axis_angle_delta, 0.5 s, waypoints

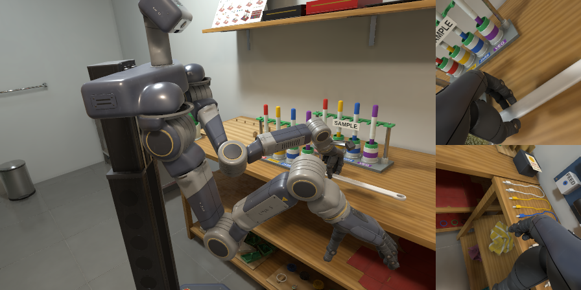R 481 -321 130, 0 0 -100, 100 0 0, 96, tips 15 -12 123, 21 106 124, 4 106 125, -13 107 122, -28 104 102. L 578 165 75, -3 3 -100, -69 -73 0, 21, tips 15 -28 124, 24 -64 125, 6 -64 126, -10 -41 58, -21 -40 53. Base. Camera 259 -825 602, -10 93 -36, 99 7 -9

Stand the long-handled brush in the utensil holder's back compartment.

right position: 0.0 0.0 0.0; rotation: -0.99 0.16 0.00 0.1
left position: -8.1 8.7 4.9; rotation: 0.69 0.71 0.10 10.0; gripper: 0.6; thumb: 0.1 -1.8 -0.6; index: -0.1 0.8 -0.3; middle: 0.0 1.0 -0.4; ring: -0.1 -0.2 -0.2; little: 0.0 -0.1 -0.2
base: 0.0 0.0 0.0
